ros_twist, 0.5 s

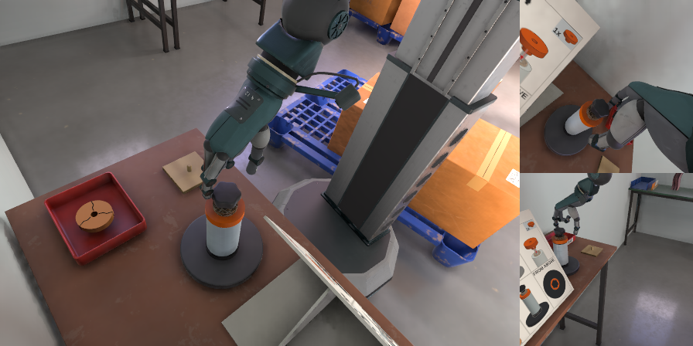R 584 87 970, 2 0 -100, 99 14 2, 40, tips 15 10 124, 14 88 125, 7 43 74. Camera 749 328 1329, -43 -49 -76, -83 55 12

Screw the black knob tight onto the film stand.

twist: {linear: {x: -0.060, y: 0.020, z: 0.000}, angular: {x: 0.01, y: 0.00, z: 0.06}}
gripper: {position: 0.036}
thumb: {thumb_x: 0.000, thumb_y: 0.000, thumb_z: 0.000}
index: {index_x: 0.004, index_y: -0.002, index_z: 0.000}
middle: {middle_x: 0.000, middle_y: 0.000, middle_z: 0.000}
